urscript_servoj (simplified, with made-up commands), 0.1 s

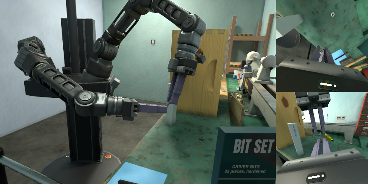R joints -18 100 41 44 42 37 47, 495 456 118, -9 99 -10, 97 11 19, 9. L joints 42 22 4 84 1 62 61, 484 490 148, 18 -26 -95, 97 23 12, 18. Torso joints 541. Camera 1087 350 335, -97 3 -25, 3 100 2
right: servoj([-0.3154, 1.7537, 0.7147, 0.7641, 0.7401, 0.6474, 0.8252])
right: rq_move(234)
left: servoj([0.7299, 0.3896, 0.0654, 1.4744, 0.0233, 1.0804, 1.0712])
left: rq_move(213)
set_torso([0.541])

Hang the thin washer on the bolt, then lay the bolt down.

right: rq_move(255)
left: servoj([0.7231, 0.3991, 0.0650, 1.4855, 0.0216, 1.0592, 1.0773])
left: rq_move(255)
